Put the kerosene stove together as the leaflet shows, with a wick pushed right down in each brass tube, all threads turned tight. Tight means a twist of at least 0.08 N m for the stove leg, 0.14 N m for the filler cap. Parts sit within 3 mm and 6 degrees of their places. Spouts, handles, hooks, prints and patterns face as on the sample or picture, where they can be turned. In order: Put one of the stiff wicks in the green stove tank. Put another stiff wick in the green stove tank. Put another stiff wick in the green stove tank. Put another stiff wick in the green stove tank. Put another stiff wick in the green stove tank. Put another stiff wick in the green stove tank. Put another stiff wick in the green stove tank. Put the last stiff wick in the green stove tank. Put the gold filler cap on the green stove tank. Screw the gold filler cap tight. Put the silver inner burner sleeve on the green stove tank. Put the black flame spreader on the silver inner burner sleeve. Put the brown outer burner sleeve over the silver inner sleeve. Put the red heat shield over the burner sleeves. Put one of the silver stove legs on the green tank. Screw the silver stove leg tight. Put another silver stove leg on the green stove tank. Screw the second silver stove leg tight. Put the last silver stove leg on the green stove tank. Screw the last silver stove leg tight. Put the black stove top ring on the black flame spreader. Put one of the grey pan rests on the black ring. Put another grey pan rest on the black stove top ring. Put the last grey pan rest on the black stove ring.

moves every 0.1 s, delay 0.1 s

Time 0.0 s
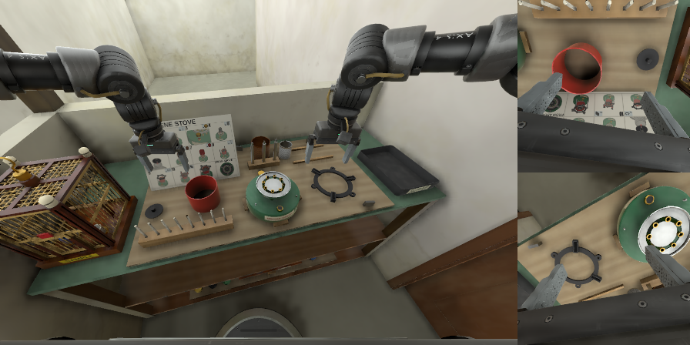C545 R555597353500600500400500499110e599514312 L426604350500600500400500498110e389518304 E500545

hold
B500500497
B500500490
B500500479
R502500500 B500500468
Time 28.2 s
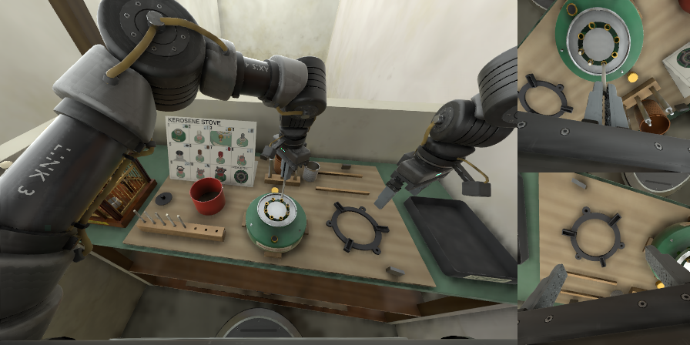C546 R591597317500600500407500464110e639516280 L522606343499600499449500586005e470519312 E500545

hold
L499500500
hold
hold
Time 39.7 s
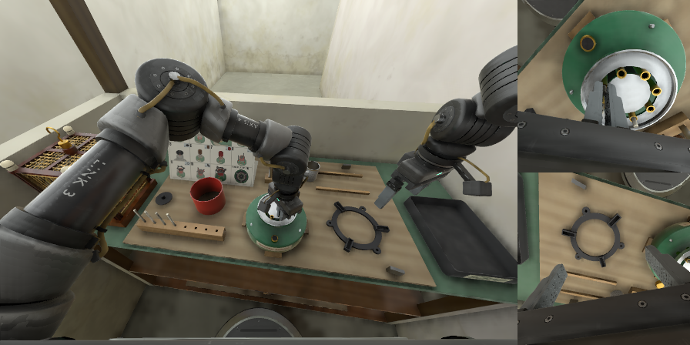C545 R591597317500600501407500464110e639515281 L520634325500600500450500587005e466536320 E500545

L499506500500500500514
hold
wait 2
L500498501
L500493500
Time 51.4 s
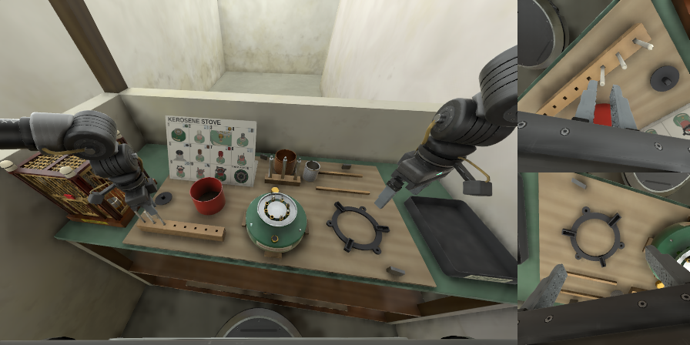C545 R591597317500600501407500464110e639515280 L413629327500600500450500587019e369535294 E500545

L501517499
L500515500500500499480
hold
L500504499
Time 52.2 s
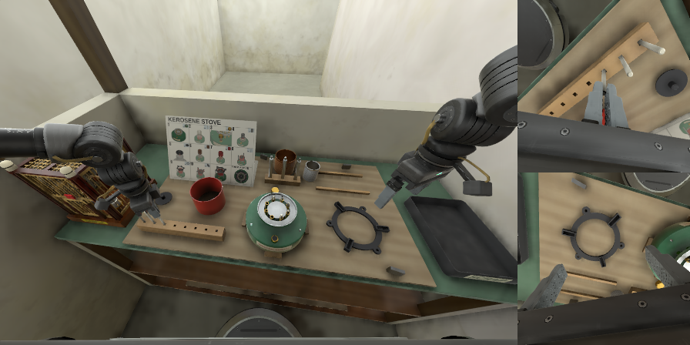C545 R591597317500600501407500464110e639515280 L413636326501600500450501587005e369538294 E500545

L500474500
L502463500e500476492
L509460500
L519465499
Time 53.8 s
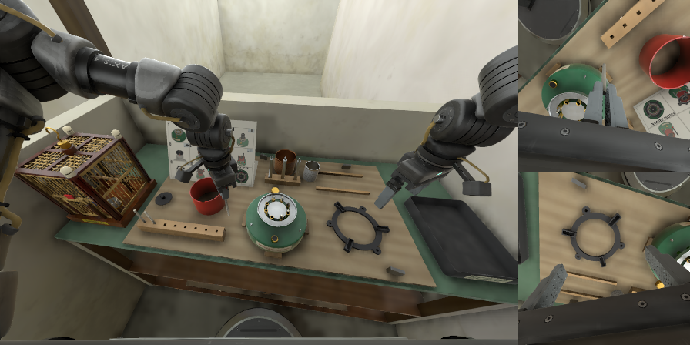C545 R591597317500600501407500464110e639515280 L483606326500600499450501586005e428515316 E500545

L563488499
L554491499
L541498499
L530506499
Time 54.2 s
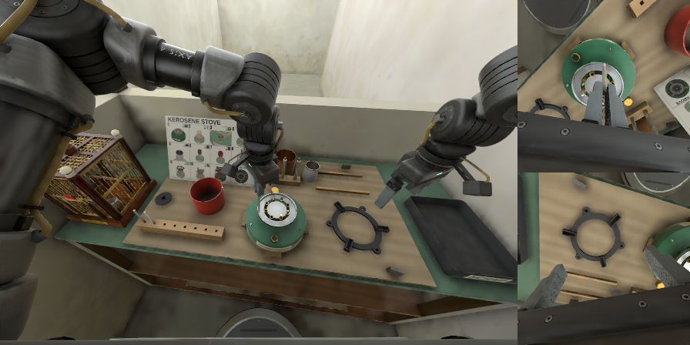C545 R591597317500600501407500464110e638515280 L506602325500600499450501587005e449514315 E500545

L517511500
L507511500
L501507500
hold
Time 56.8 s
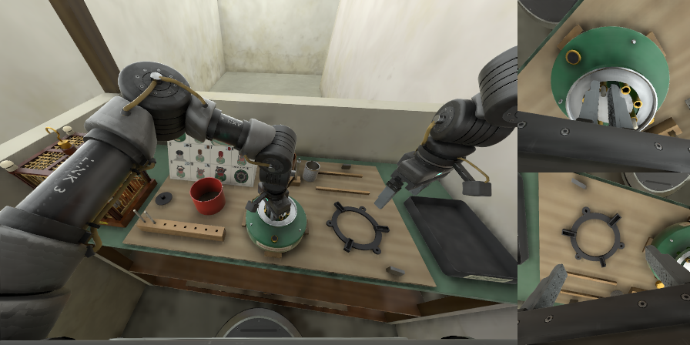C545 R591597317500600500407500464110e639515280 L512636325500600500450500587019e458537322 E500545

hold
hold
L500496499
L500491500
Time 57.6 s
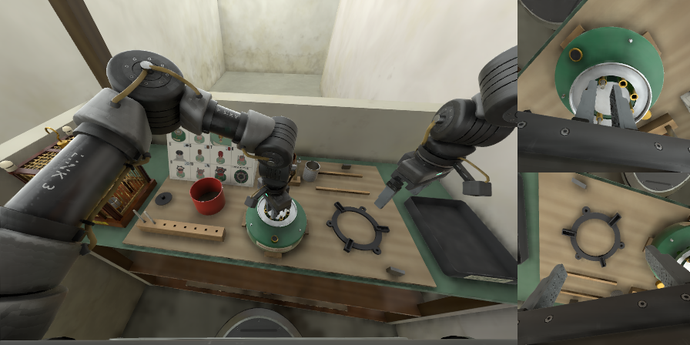C545 R591597317500600500407500464110e639516280 L511627325500600500450500587019e455531321 E500545

L470494501e471493503
L457502502e460497505
L442505502e447499504
L432504503e437498501
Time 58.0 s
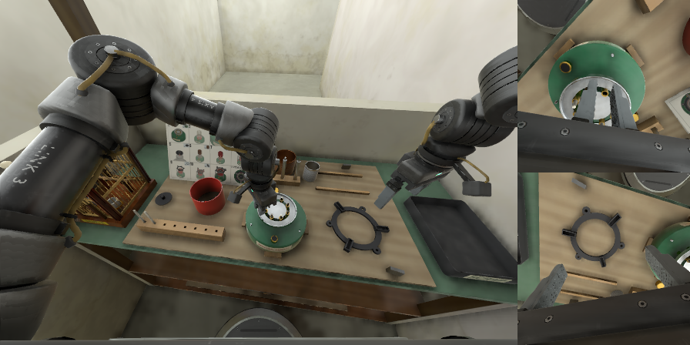C546 R591597317500600500407500464110e639516280 L496626326500600500450500587019e441529322 E500545

L427503502e431498497
L424502502e429498492
L424503502e429498486
L424503503
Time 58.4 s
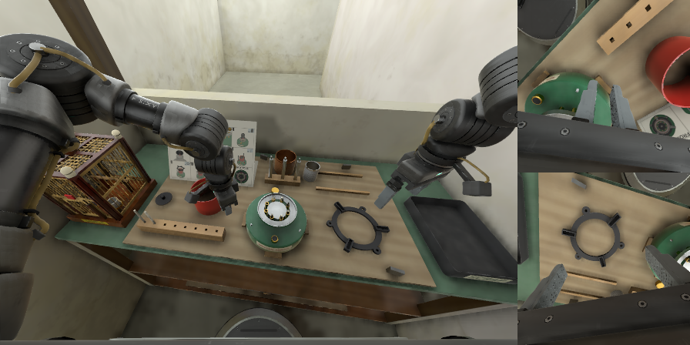C545 R591597317500600500407500464110e639515280 L464628327501600500450500587019e414528319 E500545

L425502503
L425502502
L425502502e438504468
L425503502e442504464
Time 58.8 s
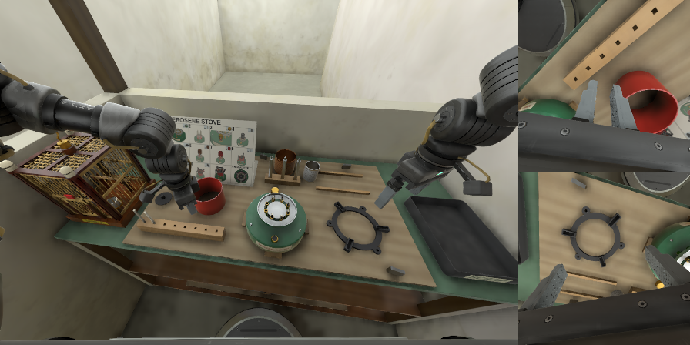C545 R591597317500600501407500464110e639515280 L439628327501600500450501587019e388530308 E500545

L429502503e446510463
L435502502e451517464
L443501502
L453502502
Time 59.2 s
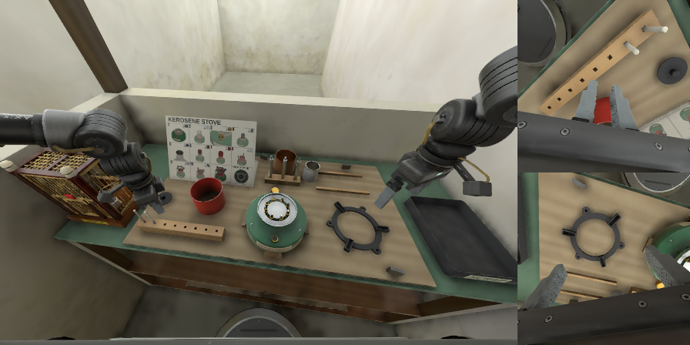C545 R591597317500600501407500464110e639516280 L413629327501600500450501587019e369534294 E500545

L466502501
L479500501
L489499501
L495500500
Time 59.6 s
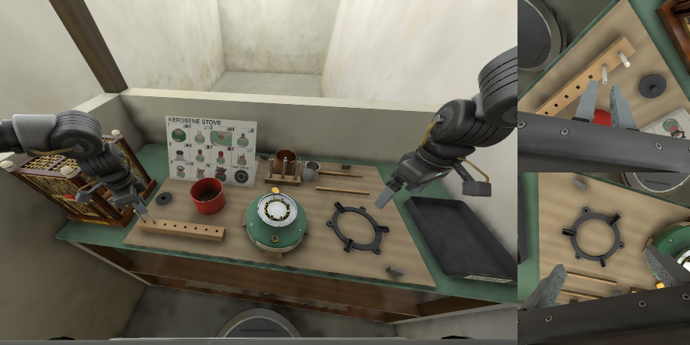C545 R591597317500600501407500464110e639516280 L403630328500600500450500587019e364536288 E500545

L499500500
hold
hold
L501507500
L501514499
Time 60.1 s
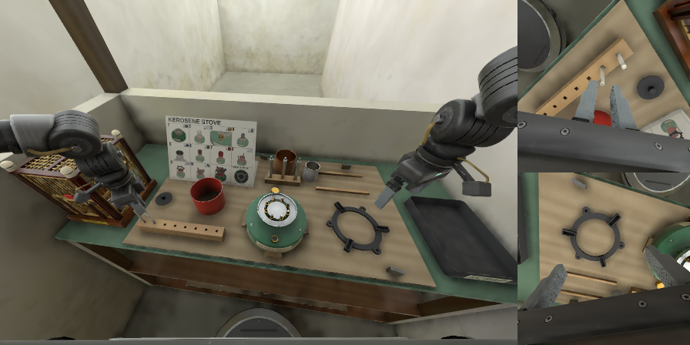C545 R591597317500600501407500464110e639516280 L403630328500600500450500587019e364537288 E500545

L501518499
L500515499500500500480
L500509499
L500504499
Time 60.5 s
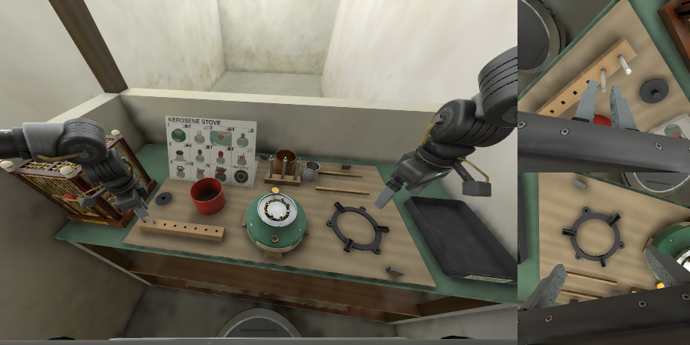C546 R591597317500600501407500464110e639516280 L403636327500600500450500587015e364540289 E500545

hold
L500499500
L500494500
L500486500
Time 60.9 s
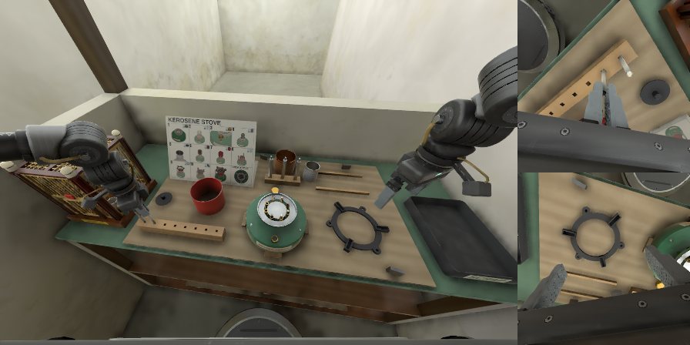C545 R591597317500600501407500464110e639516280 L403636327500600500450500587005e364540289 E500545

L501472500e500482494
L503461500e502475493
L511459501
L523465502
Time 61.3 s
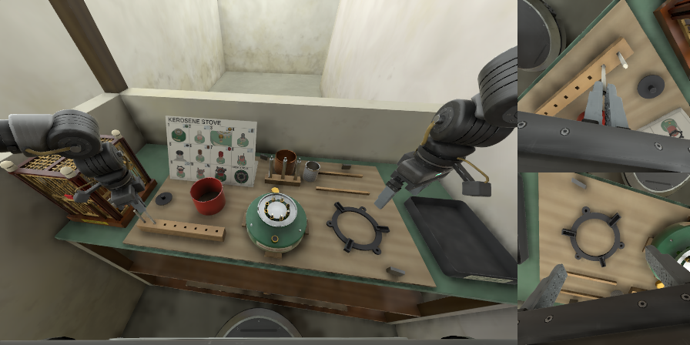C545 R591597317500600501407500464110e639516280 L404625327500600500450500587005e365532287 E500545

L540475504
L556483506
L568487507e547483537
L573488507500500500500e553482537
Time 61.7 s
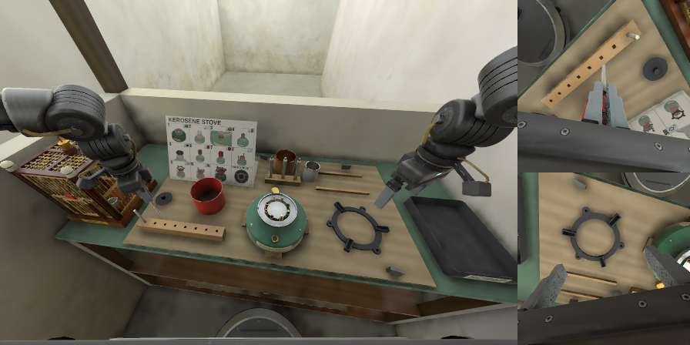C545 R591597317500600501407501464110e639516280 L420616329500600500450500586005e377525297 E500545

L575488507e558483535
L574487507
L574487507
L574487507
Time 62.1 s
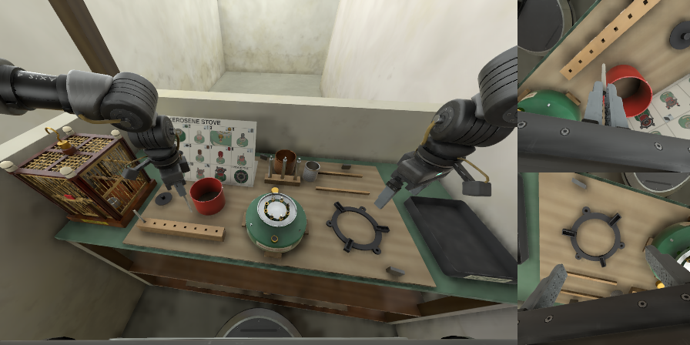C545 R591597317500600501407500464110e639515280 L452610333499600500450500586005e399520310 E500545

L575488507e567491519
L574488507e568491514
L574487507e569492509
L572487507e567496505
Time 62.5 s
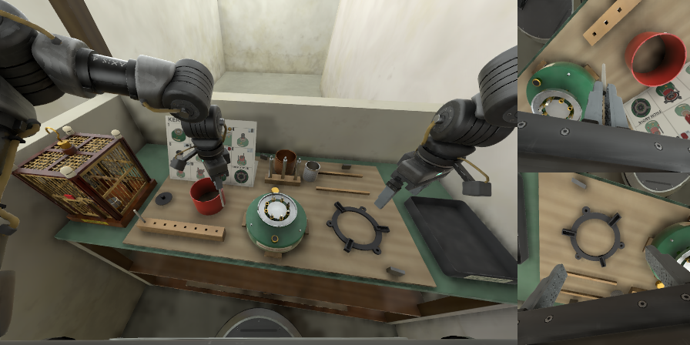C545 R591597317500600501407500464110e639516280 L480605336499600500450500586005e425516316 E500545

L566489507e564497500
L558491506
L545498505
L533505503
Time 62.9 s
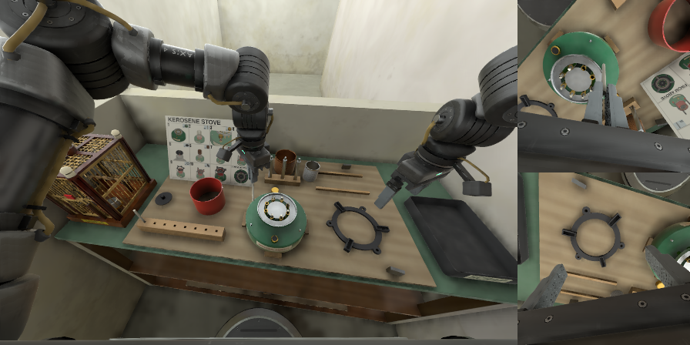C545 R591597317500600501407500464110e638515280 L501602339499600500450500586005e448516316 E500545

L519511502
L508511501
L501508501
L500503500
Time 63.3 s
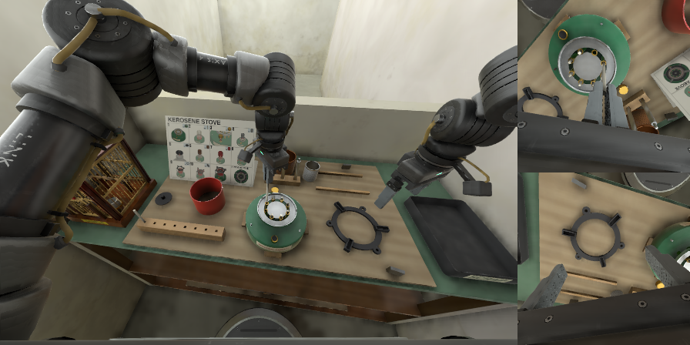C546 R591597317500600501407500464110e639515280 L508606339500600500450500586005e453519317 E500545

hold
hold
hold
L499505500
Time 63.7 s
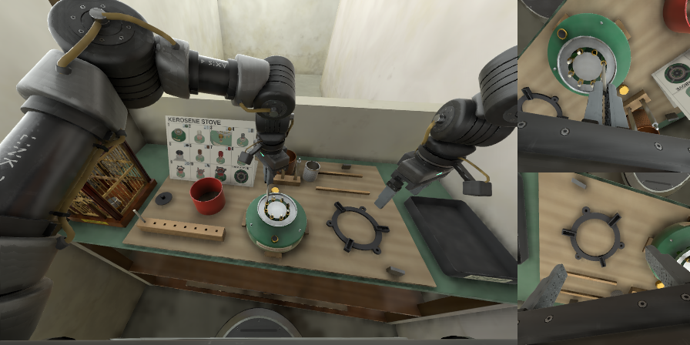C545 R591597317500600501407500464110e639515280 L508606339500600500450500587005e453519317 E500545

L499510500
L499516500
L500519500
L500528500
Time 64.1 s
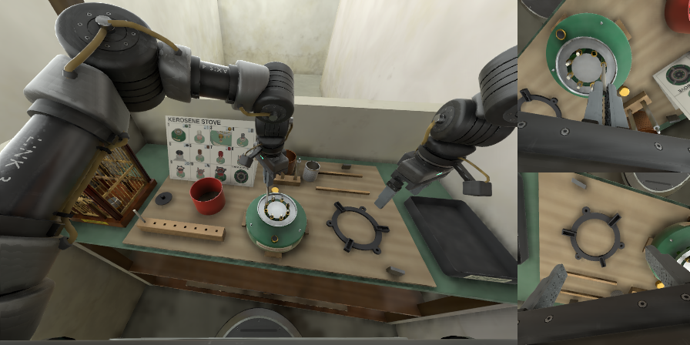C545 R591597317500600501407500464110e639515280 L508611339500600500450500587005e453522318 E500545

L499539500
L499547500e503528509
L499548500
L499542500
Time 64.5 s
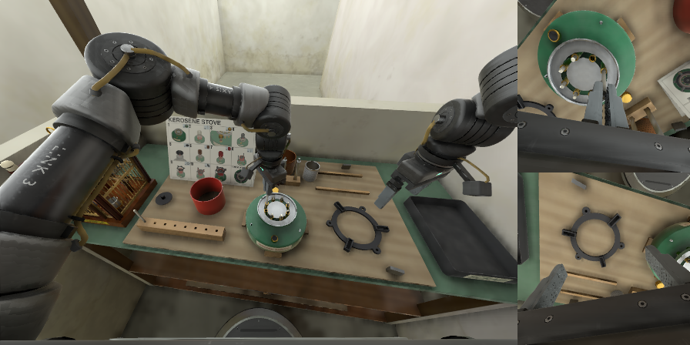C545 R591597317500600501407500464110e639516280 L508625340500600500450500587005e454532322 E500545

L499533500
L499524500
L499518500
L499512500
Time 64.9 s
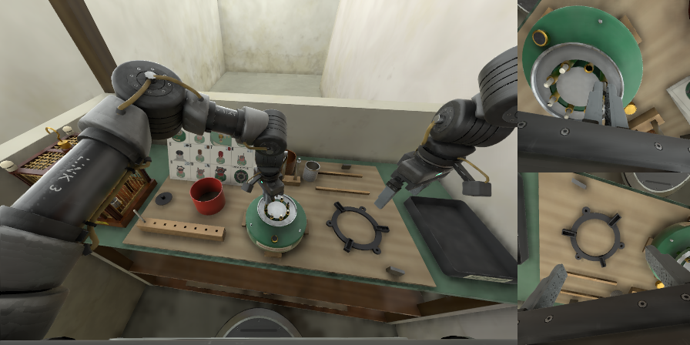C545 R591597317500600501407500464110e639516280 L508634340500600500450500587005e455538323 E500545

hold
hold
hold
L499506500500500500514
hold
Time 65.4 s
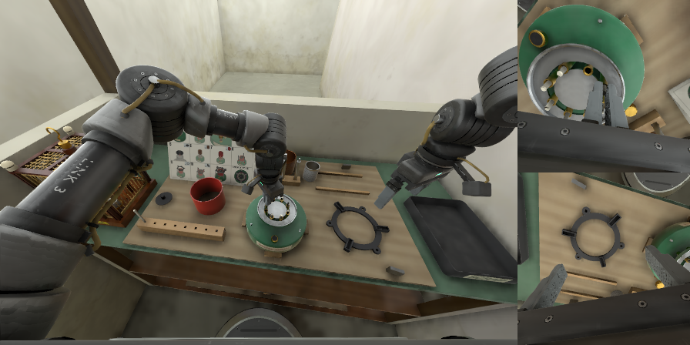C545 R591597317500600501407500464110e639516281 L508635340500600501450500586006e455539323 E500545

hold
hold
hold
hold
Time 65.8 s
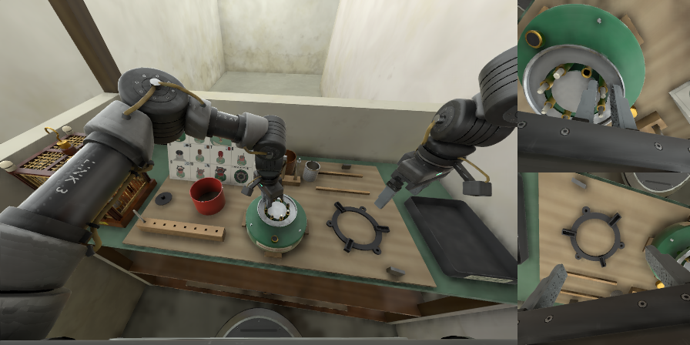C545 R591597317500600500407500464110e639515280 L508636339500600500450500587019e455539323 E500545

L500496499
L500490500
L498481501
L495472500
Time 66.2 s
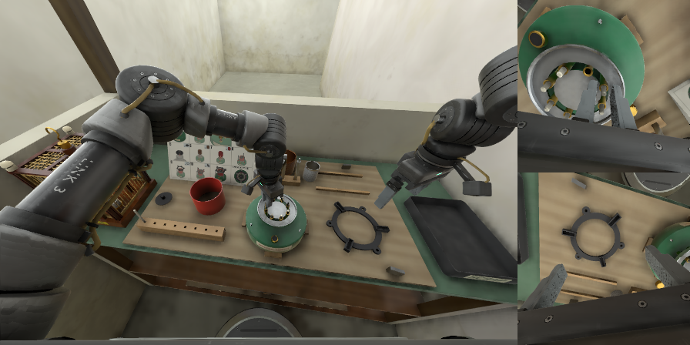C546 R591597317500600500407500464110e639515280 L508633339500600500450500586019e454537323 E500545

L485471498
L472479497e473480499
L455490497
L441499497
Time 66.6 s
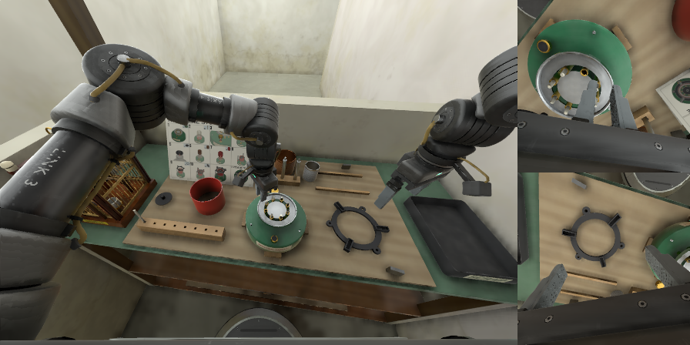C545 R591597317500600501407500464110e638516280 L498625339500600501450499586019e444530322 E500545

L431503495
L425504494e432497494
L424504494e432496489
L425503494
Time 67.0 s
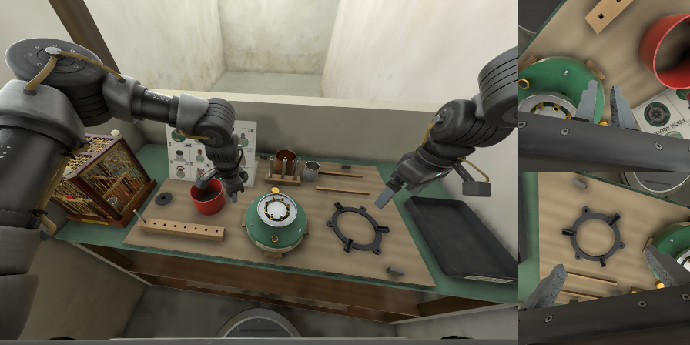C546 R591597317500600500407500464110e639516280 L471626336500600501450500587019e419529320 E500545

L426503494
L424504494499500501500
L426504495e439502472
L425504494e441502467
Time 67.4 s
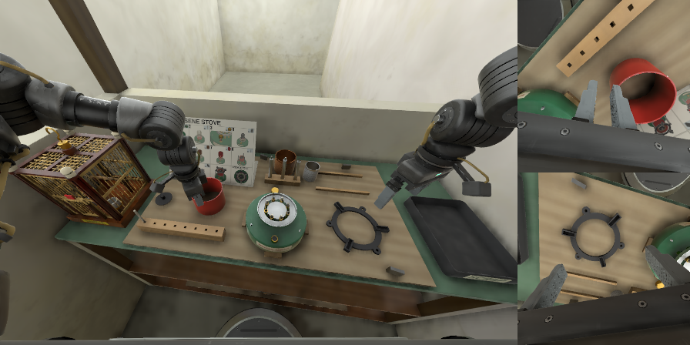C545 R591597317500600500407500464110e639516280 L443627334500600500450500587019e393530311 E500545

L425503494e443503463
L425504494e446507461
L428503495e453506461
L434504495e458513463
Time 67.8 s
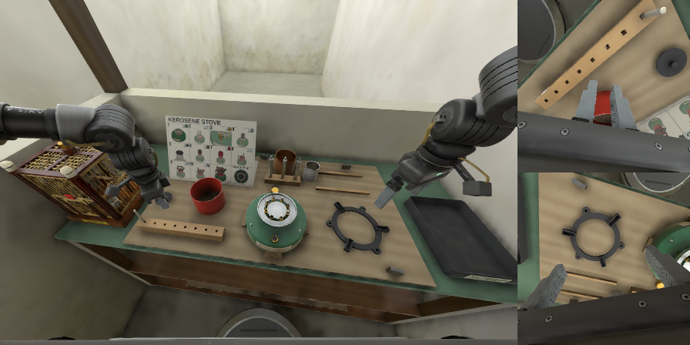C545 R591597317500600501407500464110e639516280 L414629331500600500450500587019e372532296 E500545

L444503496e465516467
L454502496
L467501497
L479501498
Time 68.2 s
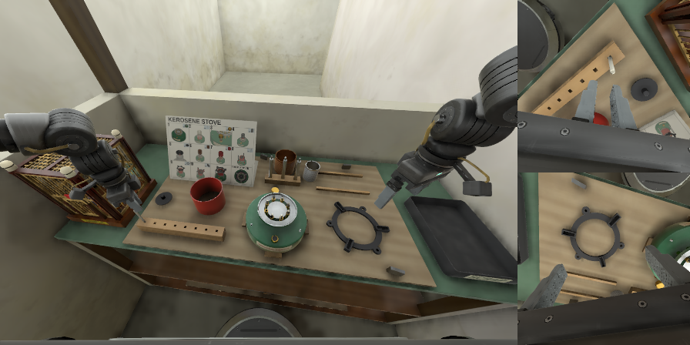C545 R591597317500600501407500464110e639515280 L396629329500600500450500587019e362537285 E500545

L488501500
hold
hold
hold
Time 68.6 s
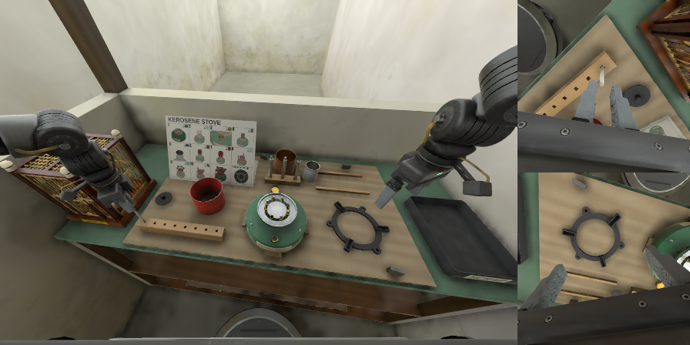C545 R591597317500600501407500464110e639515280 L393630329500600500450500587019e360537283 E500545

L501507499
L501514498
L501517498
L501514499500500500480
L500509499
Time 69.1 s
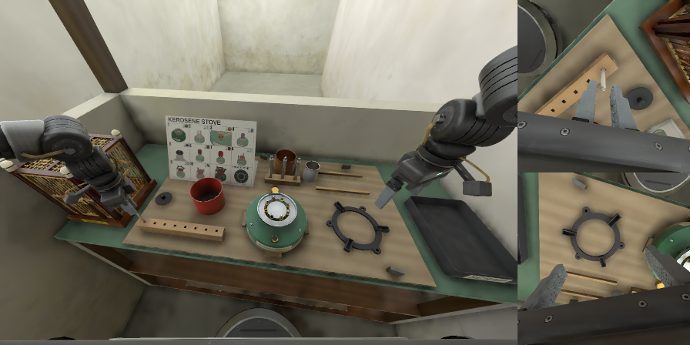C545 R591597317500600501407500464110e639515280 L393634329500600500450500587019e360540284 E500545

hold
hold
L500500499
L500495500
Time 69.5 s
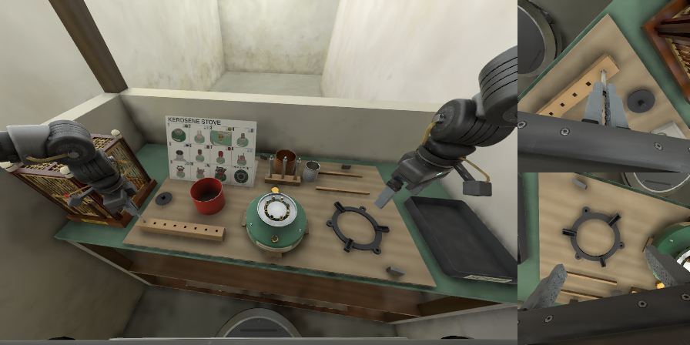C545 R591597317500600501407500464110e639515280 L393636328500600500450500587005e360541285 E500545

L500487500
L501473500
L502462499
L510460500e504478497
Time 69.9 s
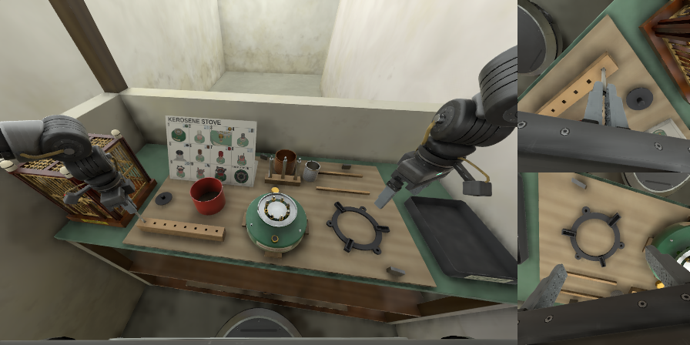C546 R591597317500600500407500464110e639515280 L393629328500600500450500587005e360537282 E500545

L519465501e508479503
L536475501e517481515
L550484501e523483523
L564488501e534482532
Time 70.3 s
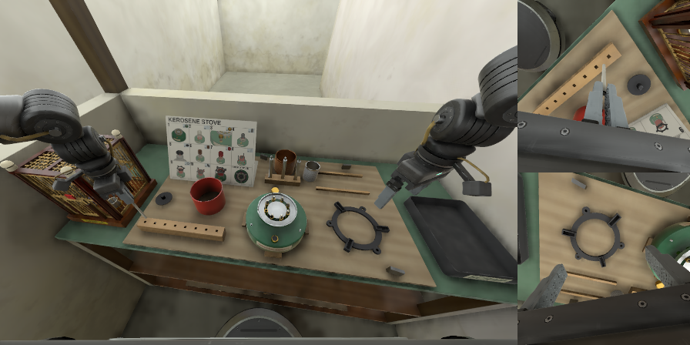C545 R591597317500600501407500464110e639515280 L402617329500600500450500587005e366529287 E500545

L570489501500500499500e540483535
L573489501e546484536
L573488501e550485535
L572489500e554487533
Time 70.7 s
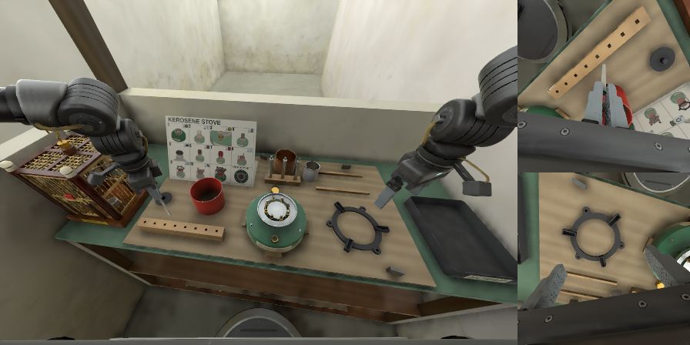C545 R591597317500600501407500464110e639516280 L429613330499600500450500587005e382523301 E500545

L573488501e557487530
L572489501e560488526
L573488501e563489522
L573488500e564491518
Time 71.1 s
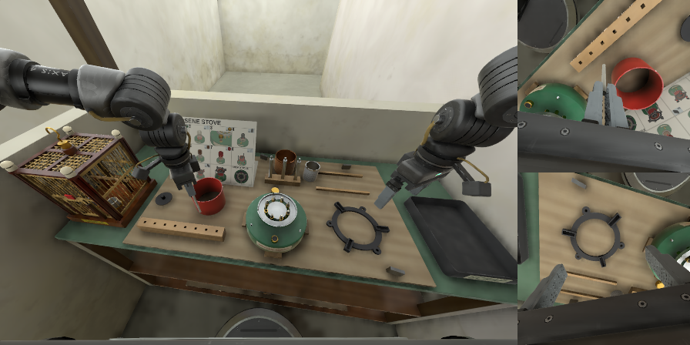C545 R591597317500600500407500464110e639516280 L456609330500600500450500586005e405518312 E500545

L573488501e565492514
L571489501e565493510
L570489501e565495506
L563490500e559496501
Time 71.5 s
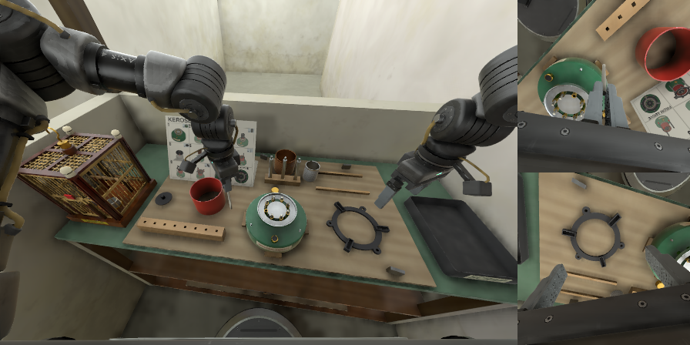C545 R591597317500600501407500464110e639515280 L484604331500600500450500587005e430515316 E500545

L556493500
L542500500
L530507500
L517511501
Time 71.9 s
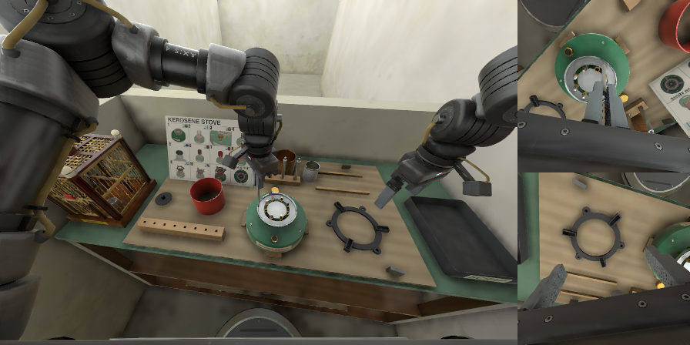C545 R591597317500600501407500464110e638515280 L504602331500600500450500587005e447516316 E500545

L508511501
L502507500
hold
hold
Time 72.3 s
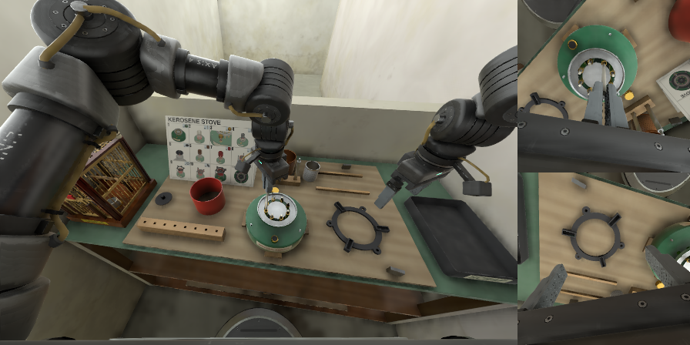C546 R591597317500600500407500464110e639515280 L508606331500600500450500587005e450518317 E500545

hold
L499500500
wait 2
L499500500
hold
L499500500
hold
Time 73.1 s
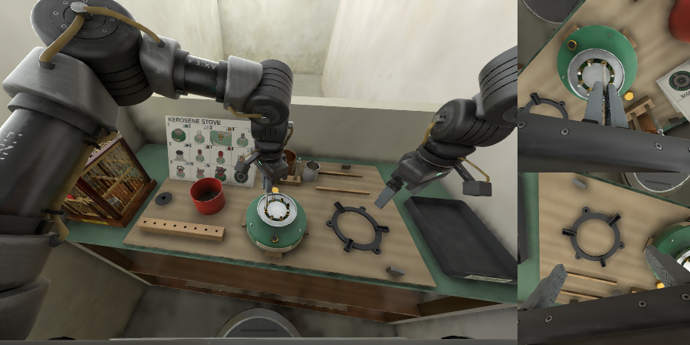C545 R591597317500600501407500464110e639515280 L507606332500600500450500587005e449518317 E500545

hold
L500505500
L500510500
L500516500
L500519500
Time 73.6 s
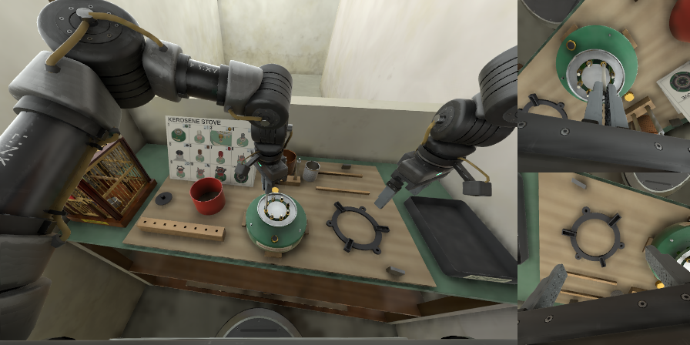C545 R591597317500600501407500464110e639515280 L507609332500600500450500587005e450520318 E500545

L500529500
L500539500e505524508
L500547500e506529509
L500547501e505531509
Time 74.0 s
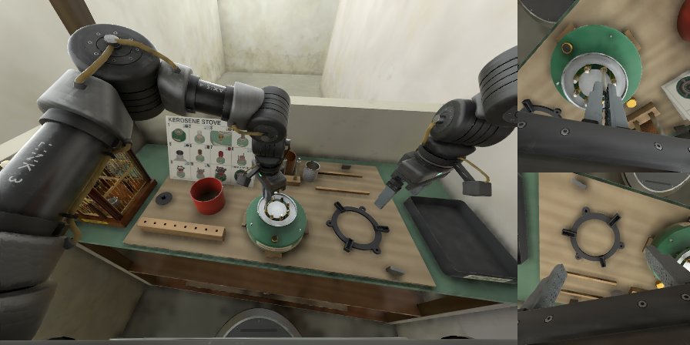C545 R591597317500600501407500464110e639516280 L507621332500600500450500586005e451528321 E500545

L500542500e505530508
L500533500e505522505
L500524500
L500517500
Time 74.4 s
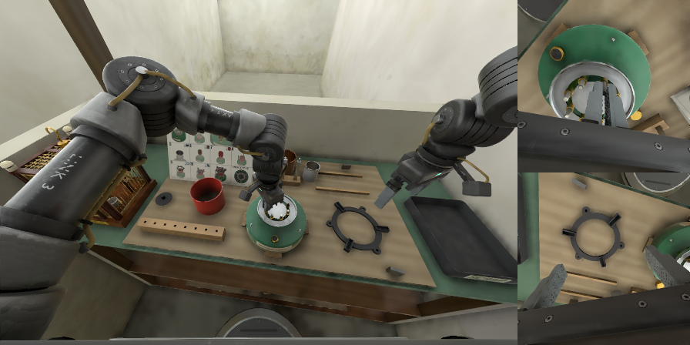C545 R591597317500600501407500464110e639516280 L507633332500600500450500587005e453536323 E500545

L499511500
hold
hold
hold
R496503504499496500460 L500507501499500500514
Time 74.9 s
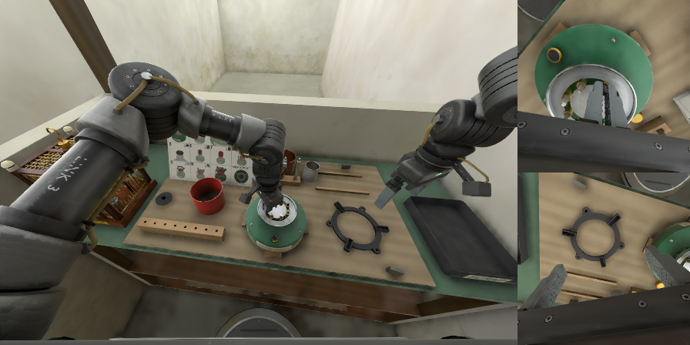C545 R591597317500600501407500464110e639516281 L507635332500600500450500587005e453537324 E500545

R491507508499491500460 L500506501
R482513516500482500460 L500498501
R474518523500474500460 L498485501
R463525530500464500465e467502542 L492472499
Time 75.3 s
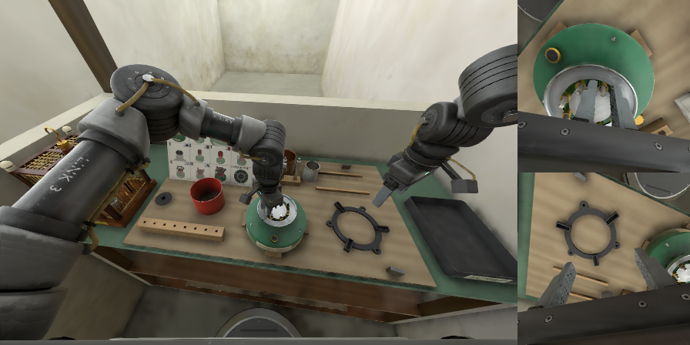C545 R583602323500600500419500441070e633516288 L507633332500600500450500587019e452537323 E500545

R456531535500457500500e458505548 L483466498
R452535538501452500500e451510550 L466467498
R450536540501450500500e449515548 L449472496
R449536541500449500500e446518545 L435475495
